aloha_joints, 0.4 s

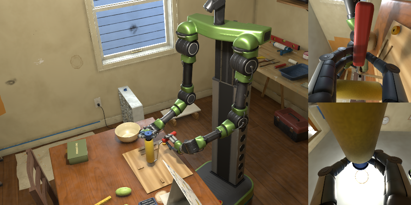R joints 5 -3 75 148 -45 139, 571 -108 1004, 42 79 45, -88 48 -4, 30, tips 0 -23 144, 12 24 146, -12 24 146. L joints -17 -3 86 52 -71 -85, 426 -106 894, 3 -100 3, 0 -3 -100, 23, tips 0 21 144, 12 -20 146, -12 -20 146. Torso joints 673. Base. Camera 1495 1147 2166, -54 -67 -51, -75 66 -8
[-0.289, -0.051, 1.493, 0.911, -1.243, -1.480, 0.19, 0.000, 0.021, 0.144, 0.012, -0.020, 0.146, -0.012, -0.020, 0.146, 0.089, -0.047, 1.317, 2.588, -0.790, 2.426, 0.24, 0.000, -0.023, 0.144, 0.012, 0.024, 0.146, -0.012, 0.024, 0.146, 0.673, 0.000, 0.000, 0.000]

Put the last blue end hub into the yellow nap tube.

[-0.289, -0.051, 1.494, 0.911, -1.245, -1.480, 0.07, 0.000, -0.006, 0.131, 0.012, 0.004, 0.136, -0.012, 0.004, 0.135, 0.090, -0.046, 1.314, 2.586, -0.790, 2.426, 0.28, 0.000, -0.026, 0.144, 0.012, 0.027, 0.146, -0.012, 0.027, 0.146, 0.673, 0.000, 0.000, 0.000]
